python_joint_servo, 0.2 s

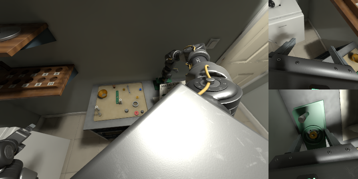R joints 63 66 -104 51 -51 15 27, 393 -709 106, 0 0 -100, -81 59 0, 71. L joints 12 1 11 135 -27 -102 29, 513 323 338, 69 21 -69, 29 -96 0, 110. Torso joints 945. Base. Head -41 54. Camera 106 -49 811, 45 -38 -81, -65 -76 0
right.servo_j([1.096, 1.161, -1.819, 0.889, -0.899, 0.258, 0.471])
right.gripper.move(0.071)
left.servo_j([0.205, 0.015, 0.191, 2.361, -0.467, -1.786, 0.512])
left.gripper.move(0.110)
torso.move(0.945)
base.move(0.000, 0.000, 0.000)
head.move(-0.708, 0.939)

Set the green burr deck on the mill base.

right.servo_j([1.055, 1.133, -1.816, 0.851, -0.866, 0.272, 0.475])
right.gripper.move(0.060)
left.servo_j([0.203, 0.014, 0.195, 2.362, -0.463, -1.784, 0.506])
